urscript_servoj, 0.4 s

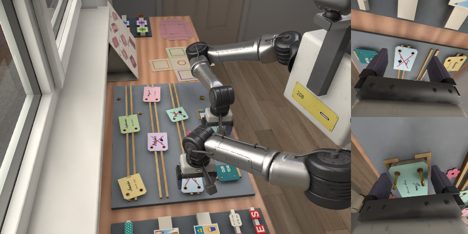R joints 62 46 -78 133 -110 97 8, 357 -165 44, 0 0 -100, 97 -25 0, 88. L joints 102 20 -113 88 103 -72 -41, 563 70 114, 0 0 -100, 97 -26 0, 88. Torso joints 296. Base. Camera 862 577 894, -30 -68 -66, -92 38 3
servoj([1.0846, 0.8094, -1.3550, 2.3249, -1.9151, 1.6884, 0.1372]) # right
rq_move(15) # right
servoj([1.7841, 0.3527, -1.9658, 1.5347, 1.7914, -1.2600, -0.7206]) # left
rq_move(15) # left
set_torso([0.296])
set_base([0.000, 0.000, 0.0000])

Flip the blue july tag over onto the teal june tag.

servoj([1.1534, 0.8441, -1.2888, 2.3531, -1.7962, 1.7357, 0.1297]) # right
servoj([1.7357, 0.2736, -1.9626, 1.5145, 1.7581, -1.2334, -0.6720]) # left
